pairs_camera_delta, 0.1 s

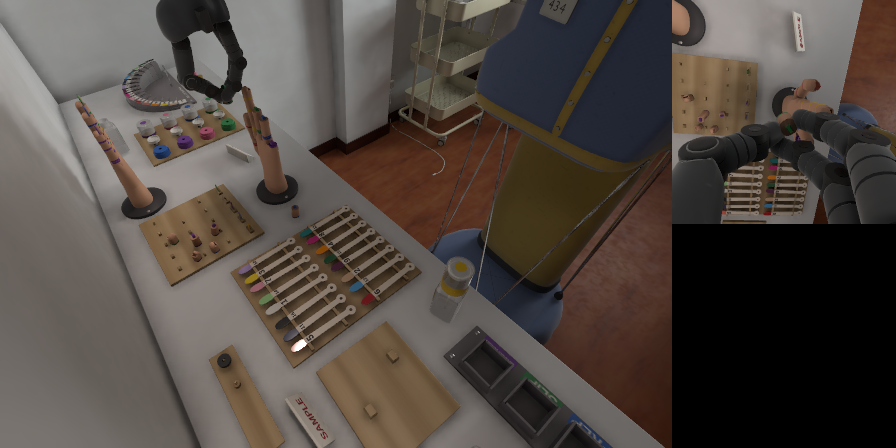R -213 -253 653, 9 57 82, 75 -58 32, 0, tips 0 -12 174, 15 17 178, -15 -4 173. Base. Camera 1365, -5 -66 -75

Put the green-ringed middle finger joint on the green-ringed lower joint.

position x=+13 y=-13 z=-8 rotation rx=+1.1 ry=+6.0 rz=+6.5 thumb thumb_x=+0 thumb_y=+27 thumb_z=-15 index index_x=+0 index_y=-31 index_z=-15 middle middle_x=+0 middle_y=-15 middle_z=-9 | base forward=+0 left=+0 turn_left=+0.0
